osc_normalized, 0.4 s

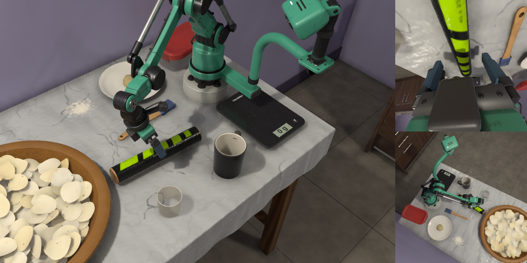R 310 132 76, -34 3 -94, -9 -100 0, 76. Camera 714 710 850, -48 -50 -72, -74 67 4

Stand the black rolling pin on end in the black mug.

[-0.002, -0.005, -0.294, 0.001, 0.006, -0.001, -0.76]
